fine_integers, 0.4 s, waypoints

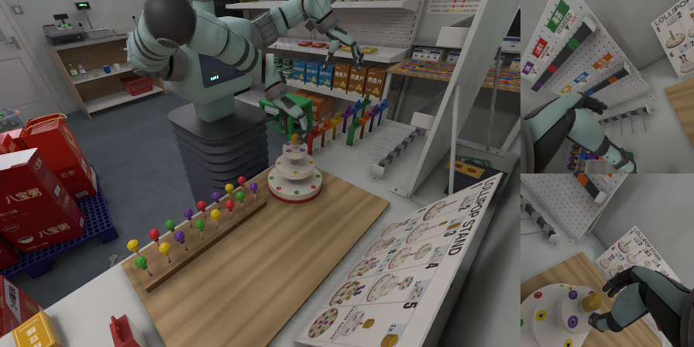R 416 -15 216, 0 0 -100, 100 3 0, 40, tips 13 13 104, 17 66 105, 3 65 105. L 420 203 357, 0 0 -100, -87 -50 0, 81, tips 13 10 103, 18 -89 104, 3 -90 105. Base. Camera 838 -524 577, -60 52 -61, 69 72 -7
41553,-1455,21639,21828,22552,26,4040,1255,1276,10399,1744,6611,10549,319,6541,10472,42002,20307,35692,27177,-15685,-21,8060,1269,1032,10331,1781,-8904,10426,343,-8953,10525,0,0,0

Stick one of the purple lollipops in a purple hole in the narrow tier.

39332,-12872,15248,15510,26577,-108,4005,1234,1303,10368,1748,6602,10552,322,6549,10468,41994,20152,35717,27186,-15690,-33,8060,1267,1032,10331,1784,-8904,10426,341,-8953,10525,-1,1,0
